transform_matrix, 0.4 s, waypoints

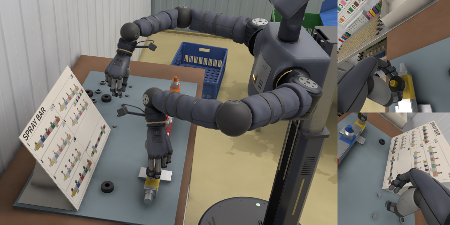R 610 -108 153, 0 0 -100, 50 87 0, 25, tips 15 27 124, 23 67 126, 6 67 125, -10 40 66, -21 39 60. L 528 277 105, 0 0 -100, 5 -100 0, 36, tips 15 -20 125, 24 -71 125, 6 -71 125, -10 -40 65, -22 -39 58. Camera 665 1330 1063, -14 -81 -57, -99 13 5
right matrix: -0.866 0.500 -0.001 0.610 0.500 0.866 0.000 -0.108 0.001 -0.001 -1.000 0.153; gripper: 0.025; thumb: 0.015 0.027 0.124; index: 0.023 0.067 0.126; middle: 0.006 0.067 0.125; ring: -0.010 0.040 0.066; little: -0.021 0.039 0.060
left matrix: 0.999 0.054 -0.001 0.528 0.054 -0.999 -0.003 0.277 -0.001 0.003 -1.000 0.105; gripper: 0.036; thumb: 0.015 -0.020 0.125; index: 0.024 -0.071 0.125; middle: 0.006 -0.071 0.125; ring: -0.010 -0.040 0.065; little: -0.022 -0.039 0.058

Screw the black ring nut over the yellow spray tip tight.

right matrix: -0.866 0.500 -0.001 0.610 0.500 0.866 0.000 -0.108 0.000 -0.001 -1.000 0.153; little: -0.021 0.039 0.059
left matrix: 0.914 -0.405 -0.004 0.528 -0.405 -0.914 -0.002 0.278 -0.002 0.003 -1.000 0.105; gripper: 0.019; thumb: 0.018 -0.051 0.115; index: 0.023 -0.055 0.121; middle: 0.006 -0.055 0.119; ring: -0.010 -0.040 0.061; little: -0.020 -0.039 0.055
